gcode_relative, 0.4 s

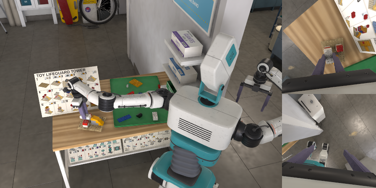R 330 -174 303, 0 0 -100, 0 -100 0, 128. L -114 698 99, 5 -11 -99, 92 38 1, 30. Base. Camera -912 -221 1246, 65 41 -64, 54 -84 2

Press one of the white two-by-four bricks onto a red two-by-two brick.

T2 G91 G1 X-8.3 Y2.8 Z-22.5 A0.0 B0.0 C1.6 S20.3
